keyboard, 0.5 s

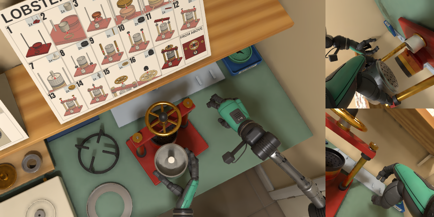R 179 1023 337, -21 92 34, -49 -40 78, 44, tips 14 17 124, 24 77 126, 6 77 126, -10 40 66, -22 39 60. L 34 1013 171, -58 -1 81, -81 0 -58, 96, tips 16 8 124, 20 -104 125, 3 -102 126, -13 -102 123, -28 -105 101. Base. Camera 1191, 1 95 32, 100 -1 0

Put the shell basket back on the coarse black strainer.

R> d10 r3 w13 z29 thumb 1 -12 0 index 0 12 0 middle 0 12 0 L> d35 f17 w23 e1 x15 thumb -2 0 0
